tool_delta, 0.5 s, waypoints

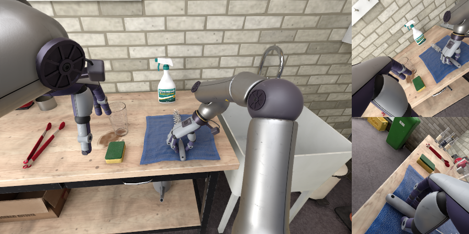R 27 541 525, -1 100 5, -100 0 -9, 28, tips 17 31 136, 24 74 137, 6 77 137, -14 78 134. L -173 238 297, 0 100 0, 9 0 -100, 106, tips 17 12 136, 28 -115 137, 5 -116 138, -18 -116 134. Camera 560, 0 58 81, 100 0 0

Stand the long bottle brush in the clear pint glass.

R500500501500500500501t499499502i500501501m500495500r501494500
